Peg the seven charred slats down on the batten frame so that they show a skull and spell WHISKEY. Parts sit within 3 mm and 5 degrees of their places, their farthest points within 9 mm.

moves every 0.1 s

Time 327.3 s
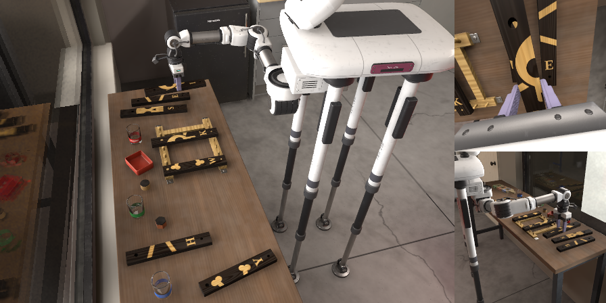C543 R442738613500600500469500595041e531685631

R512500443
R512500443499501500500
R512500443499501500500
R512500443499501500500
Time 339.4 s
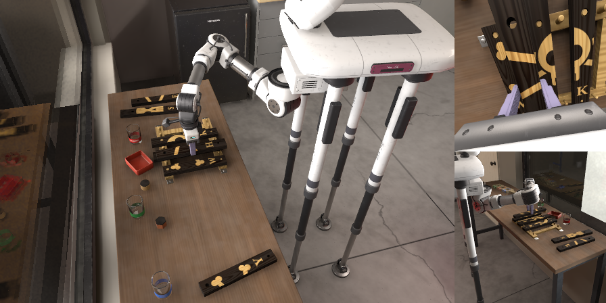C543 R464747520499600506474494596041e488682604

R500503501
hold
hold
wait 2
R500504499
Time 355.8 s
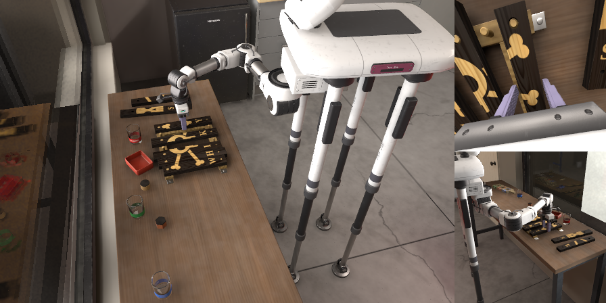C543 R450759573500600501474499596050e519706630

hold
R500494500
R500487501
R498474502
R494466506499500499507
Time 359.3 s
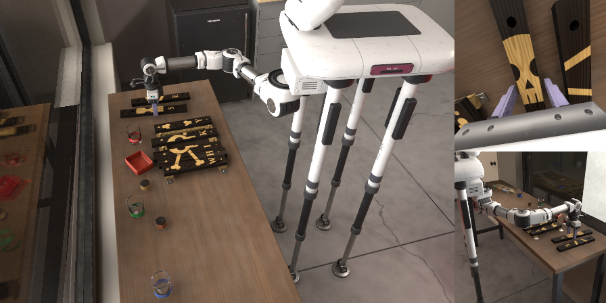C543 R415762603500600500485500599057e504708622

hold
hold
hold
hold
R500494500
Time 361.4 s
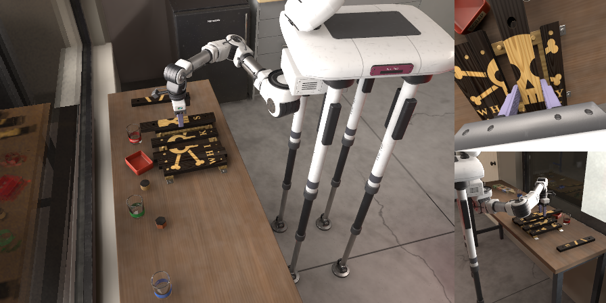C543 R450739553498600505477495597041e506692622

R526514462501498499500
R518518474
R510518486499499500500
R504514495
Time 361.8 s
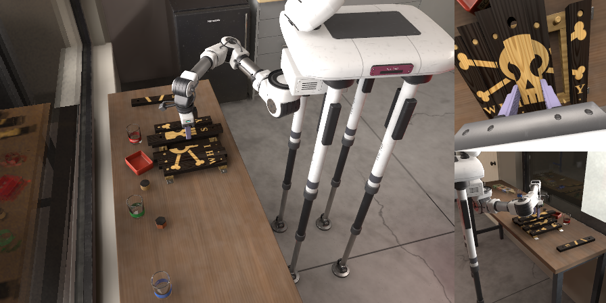C543 R459746541499600506474494596041e501692619

R501508498
R499503499
hold
hold
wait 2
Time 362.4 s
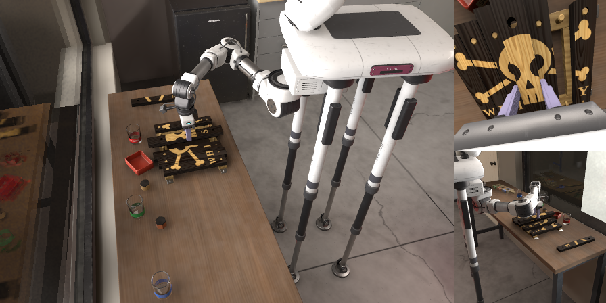C543 R458748541499600505474494596041e501694619

R500504500
R501509500501500500500
R501514500501500501500
R500515500
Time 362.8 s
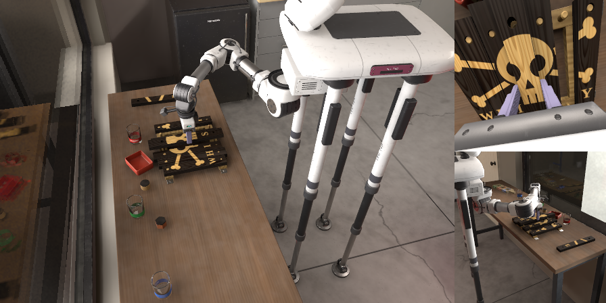C543 R459752541498600506474493596041e500695619

R500515501499500500500
R500514500498500500500e501514503
R500512500496500499500
R500510500496500499500
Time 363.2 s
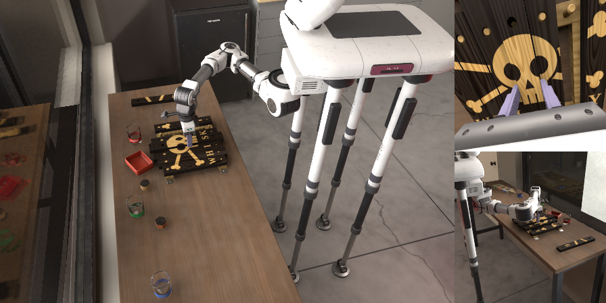C543 R459756541499600503474497597041e501699620

R500508500497500499500
R500507500499500500500
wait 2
R500503500
R500501500500500500510
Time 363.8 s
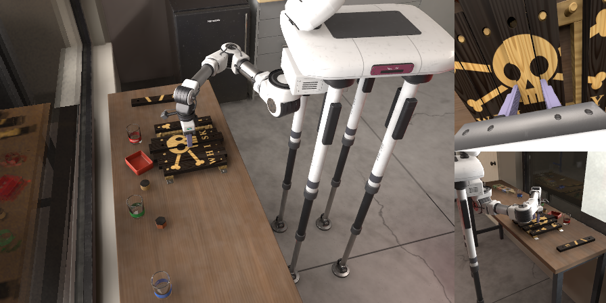C543 R459757541499600501474499597041e502701621

R500500500500500500509
hold
hold
hold
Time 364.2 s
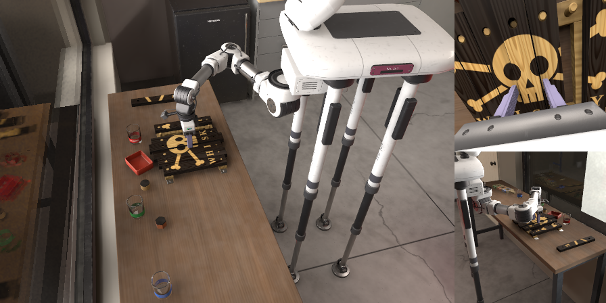C543 R459757541499600501474499597050e502701621

hold
hold
R500497500
R500494500
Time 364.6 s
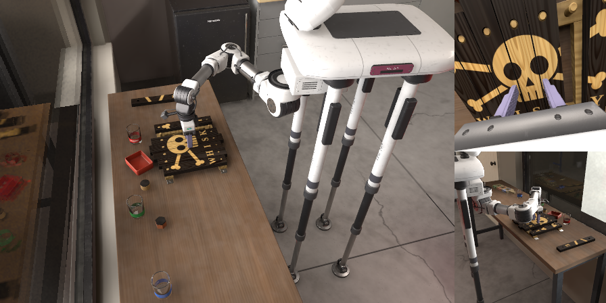C543 R459756541499600501474499597050e502701621

R500492500
R500492500
hold
hold
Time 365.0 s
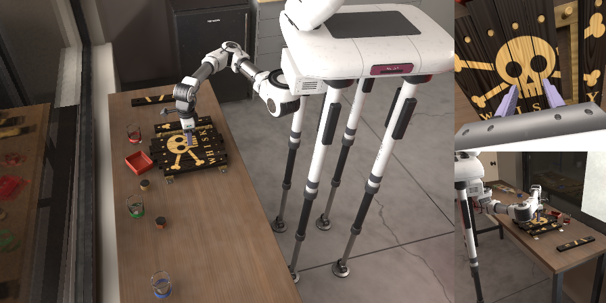C543 R459753541499600501474499597050e502699621

R500500500
R500500500500500500466
hold
hold
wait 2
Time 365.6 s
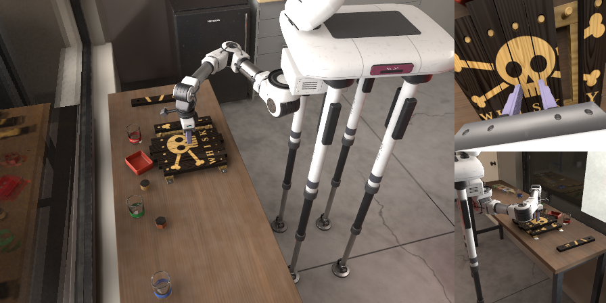C543 R459753541499600501474499597026e502699621

hold
hold
hold
R500502500
R500505500
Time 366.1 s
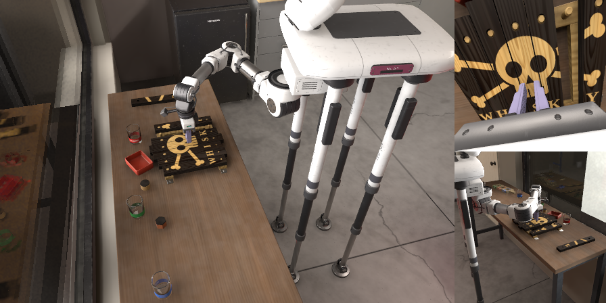C543 R459753541499600501474499597016e502699621

R500509500
R500512500
R500513500
R500511500
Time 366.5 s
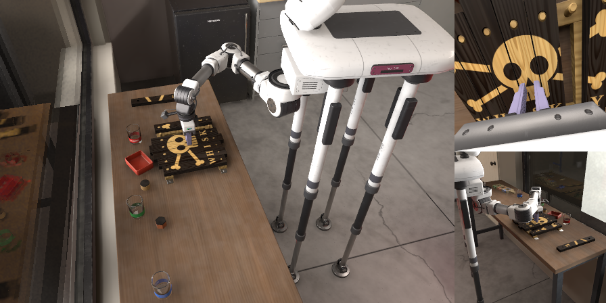C543 R459757541499600501474499597016e502701621

R500513500
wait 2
R500507500
R500499501
R499483503
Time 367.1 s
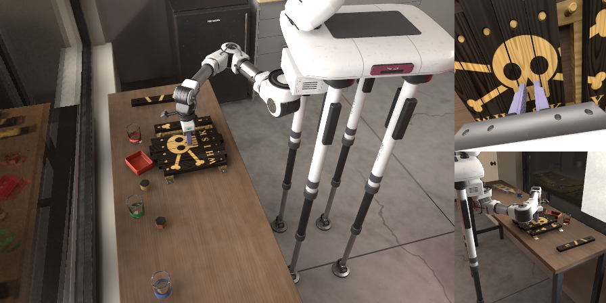C543 R459757541499600501474499597016e502700621

R496467508500500500540
R490461522500500500540
R483467536500501500540
R478480547500501500540
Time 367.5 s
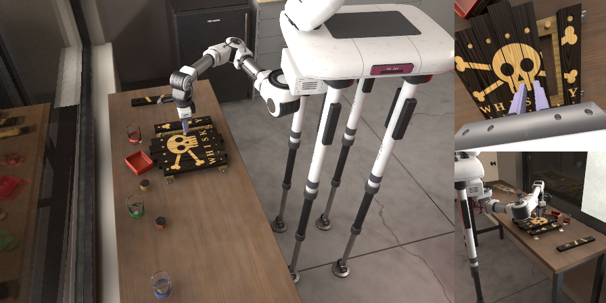C543 R455743549500600501474499597016e507695623

R476491551500501500540
R474499553500501500531e516510510
R474501554e513510508
R475501553500501500500e511506506
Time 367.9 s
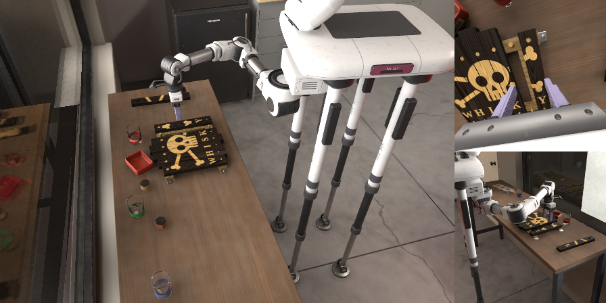C543 R444741570500600500476500597057e514697627

R475500554
R475500553500501500500
R474501554
R475501553
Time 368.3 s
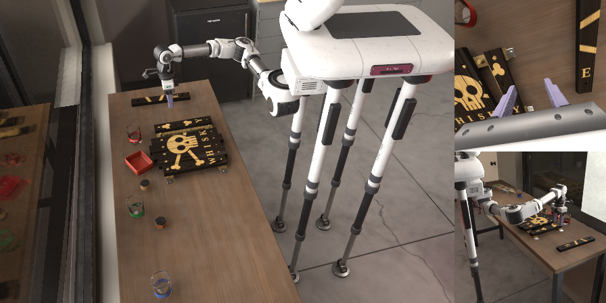C543 R435741589500600500477500597057e516698628

R475501553500501500500
R474502553
R474505552
R476513547501501501500
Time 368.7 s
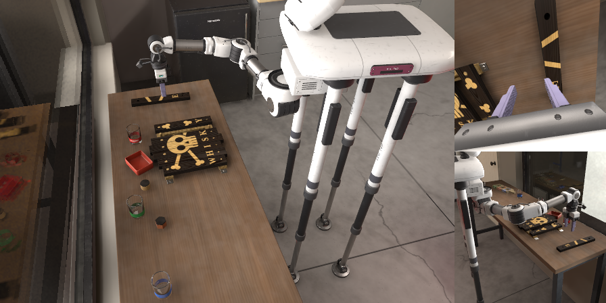C543 R425741611501600499478501597057e512698626

R480521540
R487525526
R493524513
R497517503
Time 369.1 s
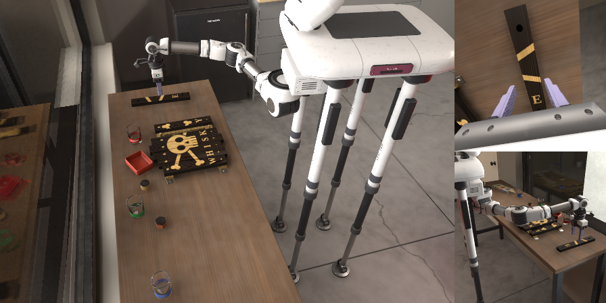C543 R418750625501600500479500598057e508702625

R499510501
R499504500
hold
hold
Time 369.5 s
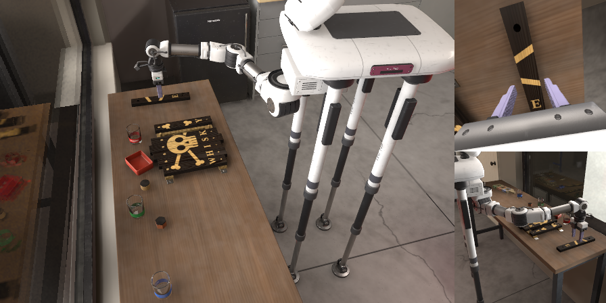C543 R417753626500600500479500598057e508703625

hold
hold
R500504500
R500509500
R500516500
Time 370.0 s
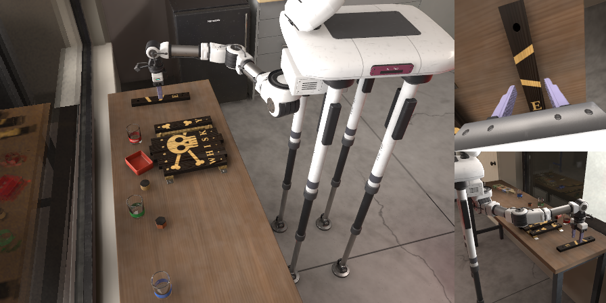C543 R417755626500600500479500598057e508704625

R500519500
R500518500
R500513500
R500506500
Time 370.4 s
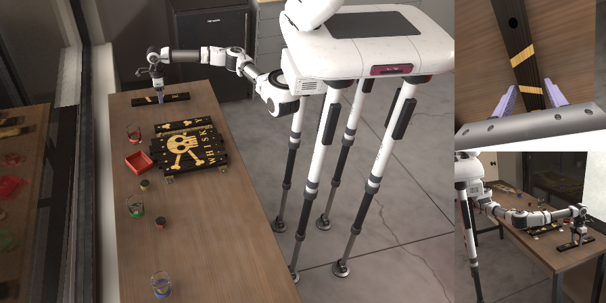C543 R417762626500600500479500598057e508707625

hold
hold
R500500499500500500469
hold
hold
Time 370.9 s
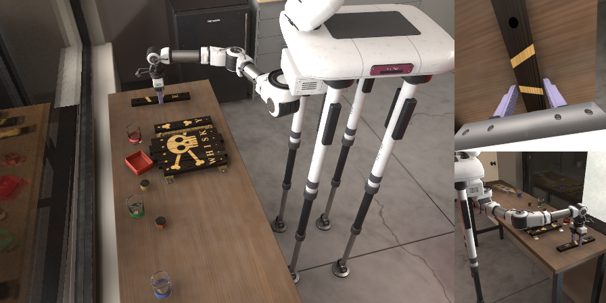C543 R417762625500600500479500598046e508708625

hold
hold
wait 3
R500495501
R500487501
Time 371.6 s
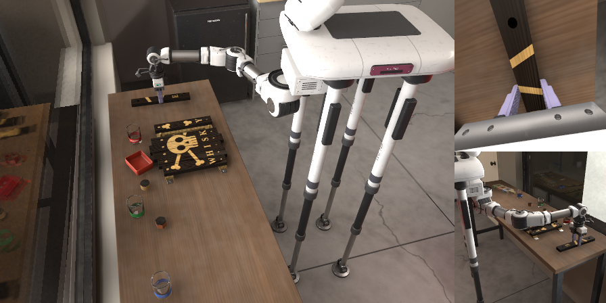C543 R417761625500600500479500598041e508707625

R500474500
R501464498
R505457490
R511456480
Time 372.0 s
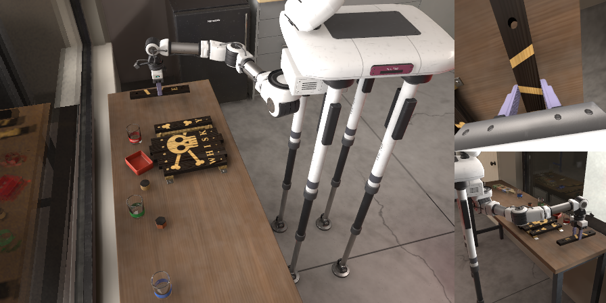C543 R418748624500600500479500598041e508701625

R518467467501499500500e512486505
R523480458e515493507
R526492452501499500500e514497507
R527497451501499500500e513498506
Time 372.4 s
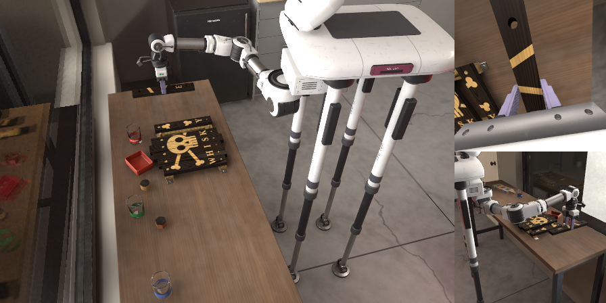C543 R425739611500600502478498598041e514696627

R527499450501499500500e510496504
R527500450501499499500e509484501
R527500450e506481499
R527500450501499500500e503485498
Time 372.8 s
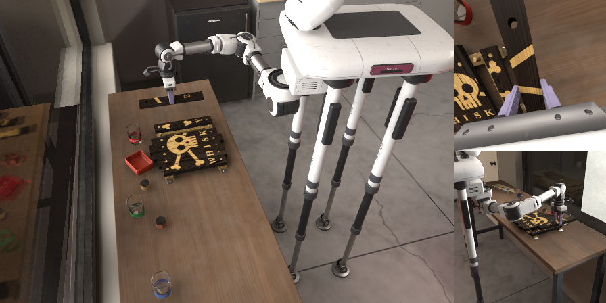C543 R438739589500600504476496597041e518691628

R526501450500498500500
R526503451501498500500
R524509455
R521514461
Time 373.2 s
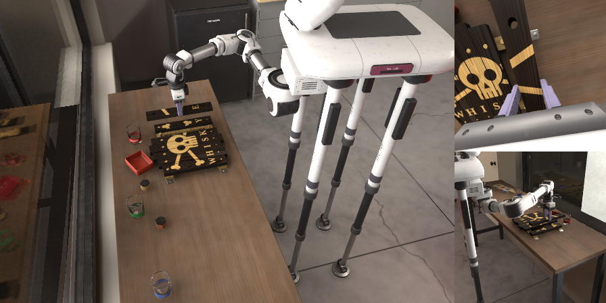C543 R449740569499600506474494596041e517689627

R514518474
R507518486500499500500
R503514495
R501508498
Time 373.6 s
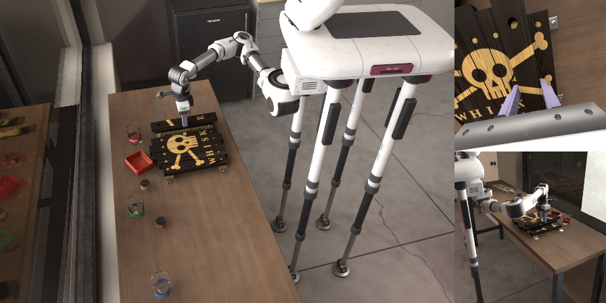C543 R453747562499600506474494596041e514691626

hold
hold
hold
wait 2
R500504500
